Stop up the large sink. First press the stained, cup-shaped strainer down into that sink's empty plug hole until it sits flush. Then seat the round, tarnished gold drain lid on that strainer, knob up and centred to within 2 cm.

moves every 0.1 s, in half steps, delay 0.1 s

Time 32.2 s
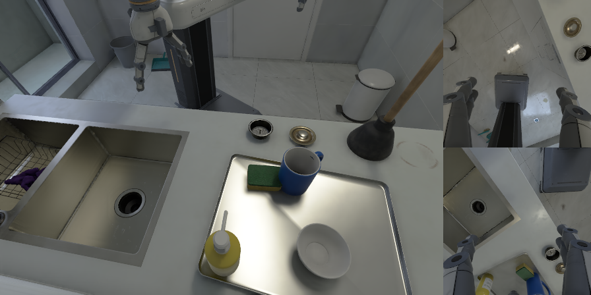C551 R456572376500600501568500573126t500425646i512574647m488574647e456514401 L563554440500600499432500426126t500575645i512426647m488426647e554500463

R500498502 L500498502
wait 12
R524506501t500503500i500497500m500497500
R551518499t500512500i500489500m500489500
R579530497i500488500m500488500
R594538495t500510499i500489499m500489499
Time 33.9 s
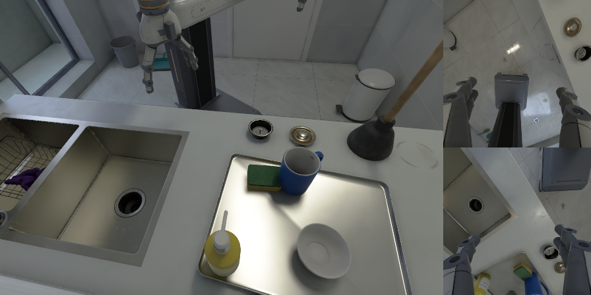C551 R464576376499600501568500573113t500434646i512564647m488564647e463517400 L563554440500600499432500426126t500575645i512426647m488426647e554500463

R604542494t500507499i500490499m500490499
R608542493t500506500i500489500m500489500
R608542493t500506500i500488500m500488500
R608542495t500506500i500487500m500487500
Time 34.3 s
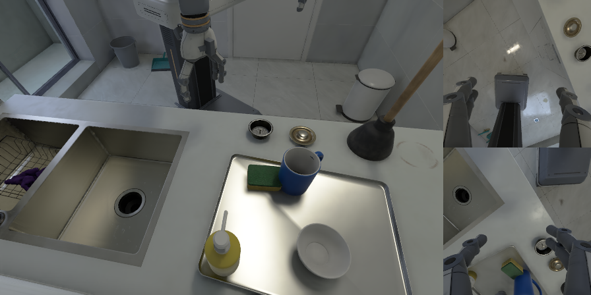C551 R485585374499600501568500573093t500442646i512552647m488552647e481524398 L563554440500600499432500426126t500575645i512426647m488426647e554500463

R608544495498498498500t500507500i500488500m500488500
R608542495t500508500i500488500m500488500
R608544495t500509500i500488500m500488500
R604544494t500509500i500488500m500488500
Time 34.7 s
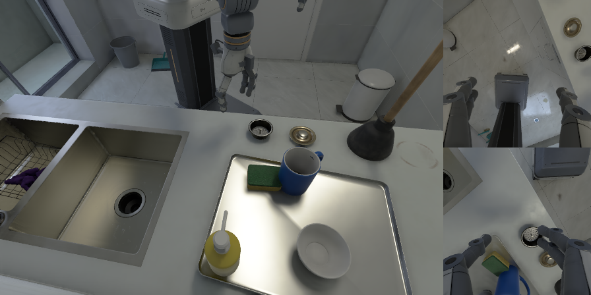C551 R507594372499600500568500574070t500451646i512538647m488538647e498532395 L563554440500600499432500426126t500575645i512426647m488426647e554500463

R585546496t500509500i500488500m500488500
R563546497t500509500i500488500m500488500
R536538499t500511500i500488500m500488500
R518524500t500512500i500489500m500489500
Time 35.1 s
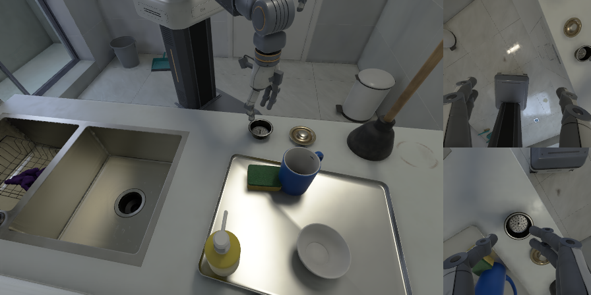C551 R521603371500600500568500573046t500462646i512524647m488524647e510540393 L563554440500600499432500426126t500575645i512426647m488426647e554500463

R506512501t500512500i500495500m500495500
R502504502t500512500i500496500m500496500
R502502502t500512500i500498500m500498500
Rt500503499i500495499m500495499
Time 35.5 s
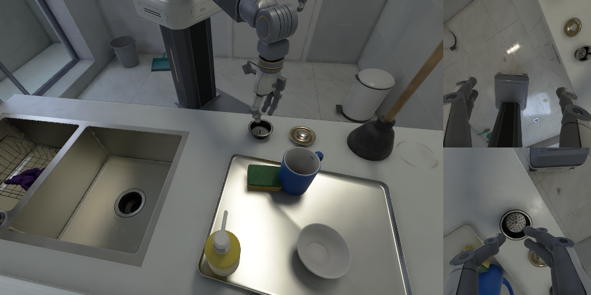C551 R522606371500600500568500574025t500476646i512518647m488518647e511541393 L563554440500600499432500426126t500575645i512426647m488426647e554500463

Rt500512495i500488496m500488496
Rt500502499i500499499m500499499
Rt500511497i500494498m500494498
Rt500497502i500506502m500506502
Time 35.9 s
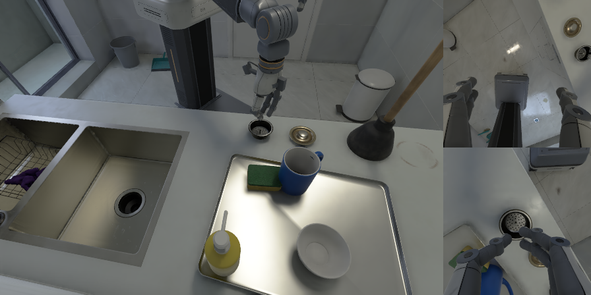C551 R522606371500600500568500574012t500483643i512512645m488512645e511542393 L563554440500600499432500426126t500575645i512426647m488426647e554500463

Rt500500501i500500501m500500501
Rt500497503i500505502m500505502
hold
R497494504t500499501
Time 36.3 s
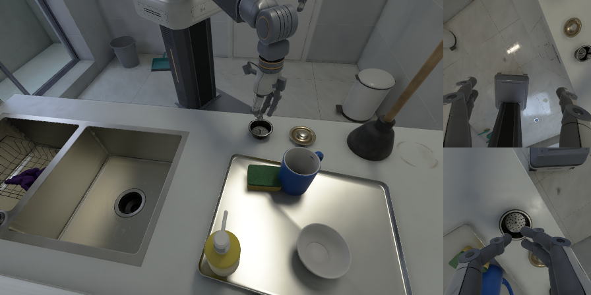C551 R522606371500600500568500574016t500482645i512515646m488515646e511542393 L563554440500600499432500426126t500575645i512426647m488426647e554500463

hold
Ri500501500m500501500
hold
hold
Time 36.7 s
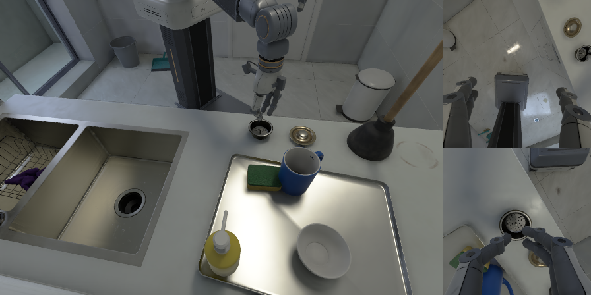C551 R522605371500600500568500574018t500482646i512517647m488517647e511541394 L563554440500600499432500426126t500575645i512426647m488426647e554500463

R494520501
R490542499
R490554499
R496548499
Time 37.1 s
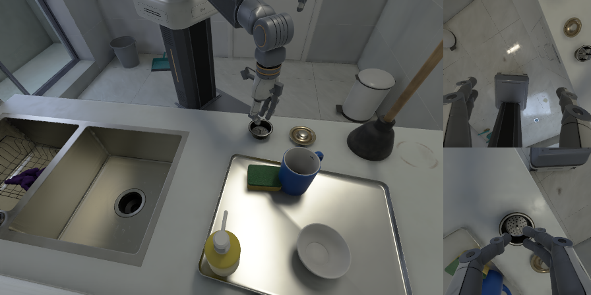C551 R520612371500600500568500574018t500482646i512517647m488517647e510547393 L563554440500600499432500426126t500575645i512426647m488426647e554500463

R498536502
R500524502
R500512502
R500506502
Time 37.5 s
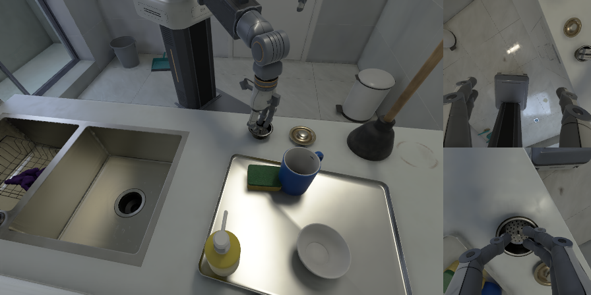C551 R520619371500600500568500574018t500482646i512517646m488517647e510552393 L563554440500600499432500426126t500575645i512426647m488426647e554500463

hold
hold
hold
R500502502t500492500i500510501m500507500
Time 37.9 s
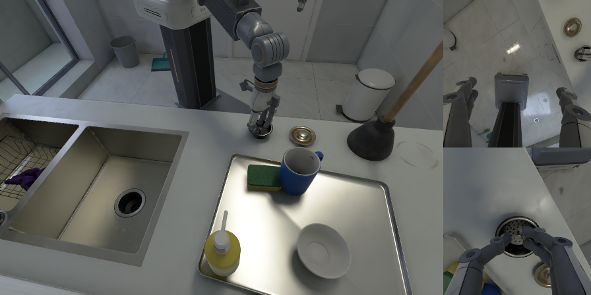C551 R520619371500600500568500574017t500482645i512516646m488517647e510553393 L563554440500600499432500426126t500575645i512426647m488426647e554500463

Rt500490500i500511501
Rt500489500i500513501m500508500
Rt500488501i500514501m500509501
R498500502t500487502i500515502m500509502
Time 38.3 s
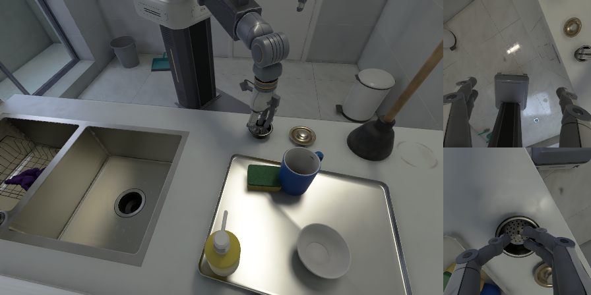C551 R520619371500600500568500574021t500481643i512518645m488519645e510553393 L563554440500600499432500426126t500575645i512426647m488426647e554500463

R498498502t500486503i500515502m500510502
R498494502t500485503i500515502m500511502
R498490502t500484504i500514503m500510502
R500480502t500483504i500515503m500511502
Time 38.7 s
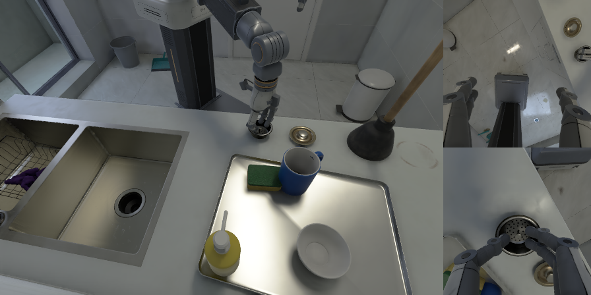C551 R520618371500600500568500574026t500479643i512522645m488522646e510552393 L563554440500600499432500426126t500575645i512426647m488426647e554500463

R500472502t500483504i500515503
R500460502t500483503m500511502
R500456502t500482503i500516503
R500462502t500481503m500512502
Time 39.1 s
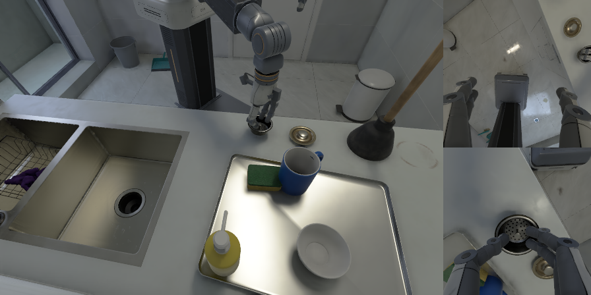C551 R520611371500600500568500574026t500479644i512522645m488522646e510546393 L563554440500600499432500426126t500575645i512426647m488426647e554500463

R500474502t500480504i500517504
R500484502t500479504m500513503
R500490500i500518504
Rt500478503i500519503m500514503
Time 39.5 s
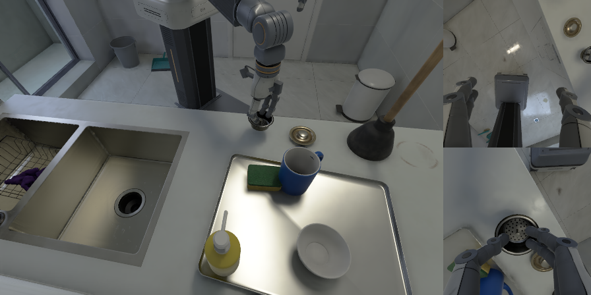C551 R520608371500600500568500574026t500478645i512521646m488521646e510544393 L563554440500600499432500426126t500575645i512426647m488426647e554500463

R500494502t500477503m500515503
Rt500476503i500520503m500516503
Ri500521503
Rt500475503m500517503
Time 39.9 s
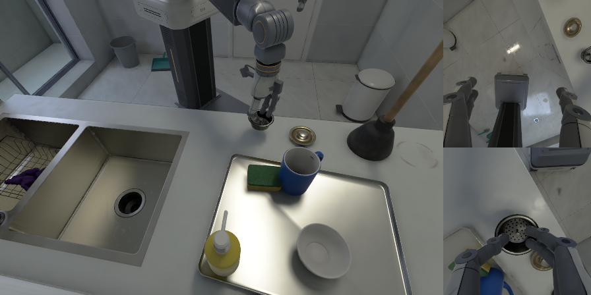C551 R520608371500600500568500574026t500478645i512521647m488521646e510543393 L563554440500600499432500426126t500575645i512426647m488426647e554500463

Rt500475502i500522502
Rt500474502m500518502
R486496496500502500500i500523502
R463490489500508500500t500473502m500519502
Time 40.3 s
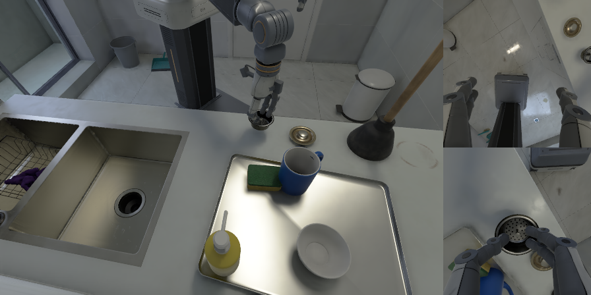C551 R520608371500600500568500573026t500478644i512521646m488521646e509543393 L563554440500600499432500426126t500575645i512426647m488426647e554500463

R432484479498514500500i500524502
R409478471498518500500m500520502
R395478468498520500500t500472503i500525502
R390476465498522498500m500521502
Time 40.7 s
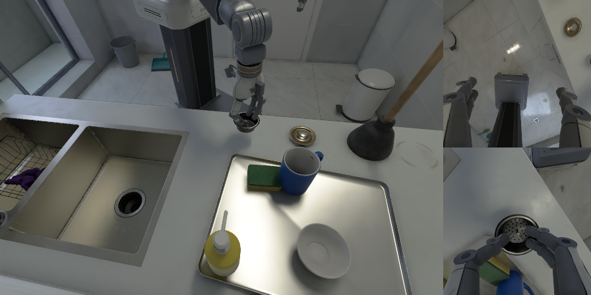C551 R503605365500600499576500565026t500478644i512522646m488522646e496541389 L563554440500600499432500426126t500575645i512426647m488426647e554500463

R388476464498522500500t500471503i500526502
R388474464498524500500m500522503
R388474464498524500500t500470503i500527502
R390476465498522500500m500523503
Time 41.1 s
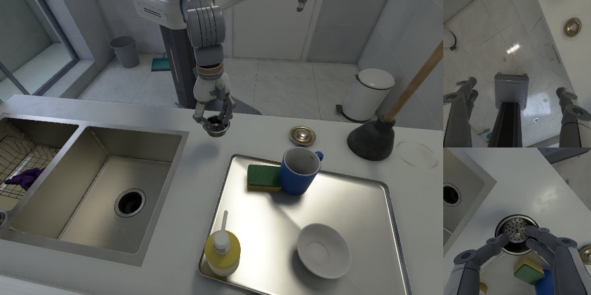C551 R481600358501600498585500552026t500479644i512522646m488522646e477537384 L563554440500600499432500426126t500575645i512426647m488426647e554500463

R390476465498522500500i500528501m500523502
R390474465498522500500t500469503
R388474464498522500500i500528501m500524502
R388476464498522502500t500468503i500529502
